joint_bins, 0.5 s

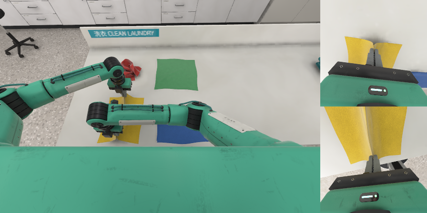R joints 46 -12 -86 90 46 -102 99, 331 216 860, 1 -1 -100, -5 -100 1, 2. L joints 57 41 -77 99 64 -85 53, 560 207 860, 1 1 -100, -5 -100 -1, 2. Torso joints 718. Base. Head 0 60. Camera 121 2 1491, 50 0 -87, 0 -100 0

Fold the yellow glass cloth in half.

169 120 120 135 173 132 145 2 142 140 139 142 146 110 136 0 129 128 128 128 128 128
